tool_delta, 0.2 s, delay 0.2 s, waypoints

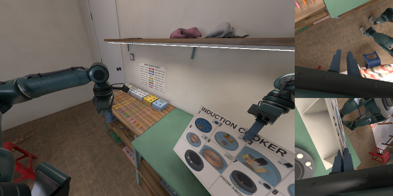R 368 304 233, -44 86 -26, -76 -51 -41, 3. L -169 308 338, -1 100 -1, 16 0 -99, 16. Base. Camera 645, 0 51 86, 100 0 0

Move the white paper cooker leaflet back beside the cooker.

R501500498501500500497 L500500500500500501500 B504514606
